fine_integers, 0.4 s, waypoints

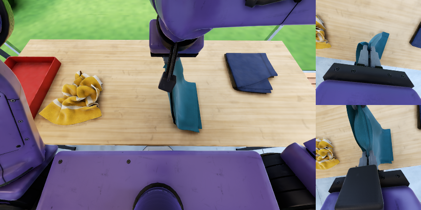R 369 -34 350, 49 -1 -87, -1 -100 0, 9. L 505 -35 367, 12 0 -99, -1 -100 0, 9. Base. Head 0 64. Camera 112 0 583, 44 0 -90, 0 -100 0
36945,-3376,34966,30375,-210,7878,862,50508,-3508,36692,-31319,199,-1893,949,0,0,0,-5,11199

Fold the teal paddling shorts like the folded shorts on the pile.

36892,-3407,39706,30370,-218,7877,465,50539,-3567,41442,-31306,203,-1889,534,1,0,-3,-2,11182
